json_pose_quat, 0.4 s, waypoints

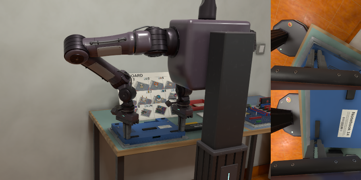R 233 -24 44, 0 0 -100, 99 12 0, 8. L 231 276 44, 0 0 -100, 91 40 0, 8. Base. Camera -911 690 570, 90 -36 -24, -36 -93 2
{"right": {"position": [0.233, -0.024, 0.044], "rotation": [0.000, 0.662, 0.749, -0.001], "gripper": 0.008}, "left": {"position": [0.231, 0.276, 0.044], "rotation": [0.001, -0.546, -0.838, 0.002], "gripper": 0.008}, "base": [0.000, 0.000, 0.000]}

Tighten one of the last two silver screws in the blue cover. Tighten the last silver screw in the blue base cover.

{"right": {"position": [0.231, -0.024, 0.045], "rotation": [-0.002, 0.909, 0.417, 0.001], "gripper": 0.018}, "left": {"rotation": [-0.001, -0.839, -0.545, 0.002], "gripper": 0.018}}
